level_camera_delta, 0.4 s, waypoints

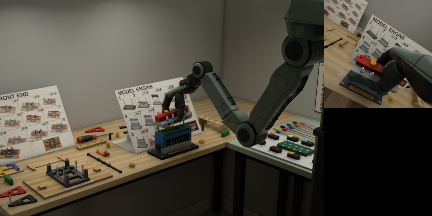R 50 661 2054, -11 99 -8, -64 -1 77, 60, tips 19 16 149, 31 95 150, 8 95 151, -13 51 68. Base. Camera 1648, 0 29 96, 100 0 0

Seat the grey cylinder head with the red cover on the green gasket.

R483505485506500493513t501494500i500507500m500507499r500497511 B500500500
